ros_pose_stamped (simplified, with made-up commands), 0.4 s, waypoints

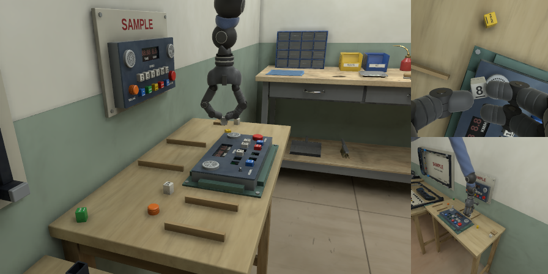R 150 -839 104, -2 0 -100, -50 86 0, 10, tips 0 -19 159, 15 16 161, -15 12 159. Base. Camera 1023 -329 404, -78 -53 -34, -55 83 -2
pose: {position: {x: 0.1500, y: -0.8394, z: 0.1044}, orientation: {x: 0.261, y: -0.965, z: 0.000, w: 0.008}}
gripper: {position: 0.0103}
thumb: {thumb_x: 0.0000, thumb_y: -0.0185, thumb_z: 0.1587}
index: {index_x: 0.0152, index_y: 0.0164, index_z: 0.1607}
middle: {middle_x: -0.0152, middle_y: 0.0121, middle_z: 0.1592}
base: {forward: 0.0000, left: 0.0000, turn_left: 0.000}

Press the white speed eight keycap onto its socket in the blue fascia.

pose: {position: {x: 0.2027, y: -0.7617, z: 0.1033}, orientation: {x: 0.584, y: -0.811, z: -0.010, w: 0.015}}
gripper: {position: 0.0000}
thumb: {thumb_x: 0.0000, thumb_y: -0.0160, thumb_z: 0.1568}
index: {index_x: 0.0152, index_y: 0.0124, index_z: 0.1586}
middle: {middle_x: -0.0152, middle_y: 0.0122, middle_z: 0.1589}
